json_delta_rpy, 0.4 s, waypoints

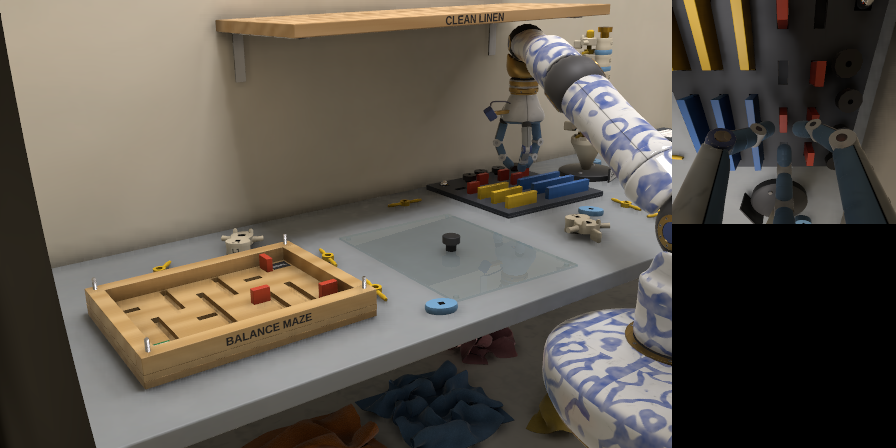R 624 -255 56, 0 1 -100, 84 -54 0, 24, tips 0 -20 146, 17 10 146, -17 10 146. Base. Camera -445 884 433, 80 -50 -32, -54 -84 -3

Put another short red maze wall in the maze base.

{"arm": {"position": {"x": 0.1, "y": -0.5, "z": -17.8}, "rotation": {"roll": -0.7, "pitch": -0.1, "yaw": 0.0}, "grip": 0.12, "thumb": {"thumb_x": 0.0, "thumb_y": 4.0, "thumb_z": 0.0}, "index": {"index_x": -4.0, "index_y": -2.0, "index_z": 0.0}, "middle": {"middle_x": 4.0, "middle_y": -3.0, "middle_z": 0.0}}, "base": {"forward": 0.0, "left": 0.1, "turn_left": 0.0}}
